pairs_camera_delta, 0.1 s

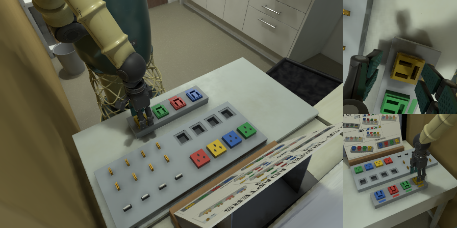R -108 12 803, 3 63 77, -52 -65 55, 64. Camera 705, -4 -63 -77

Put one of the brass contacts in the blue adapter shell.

position x=+17 y=+25 z=-30 rotation rx=+0.2 ry=+0.1 rz=+0.3 grip=-28
